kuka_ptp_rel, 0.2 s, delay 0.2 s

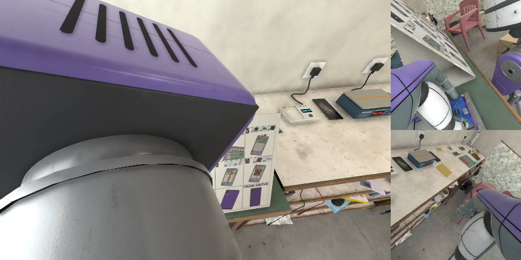R joints 123 25 -68 125 -97 111 -84, 355 -11 1266, 0 0 -100, 100 0 0, 96, tips 15 -12 123, 21 106 124, 4 106 125, -13 107 122. L joints -9 79 -122 110 74 88 -31, -141 292 896, 2 -27 -96, -97 22 -8, 23, tips 15 -20 125, 15 -74 126, 6 -44 69, -10 -41 62. Torso joints 507. Base. Head 70 50. Camera 66 73 1398, 22 61 -76, 94 -34 0

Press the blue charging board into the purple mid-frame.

L: PTP_REL {A1 0.15, A2 -0.19, A3 0.18, A4 -0.42, A5 0.21, A6 -0.19, A7 0.34}
L: GRIP(8.3)
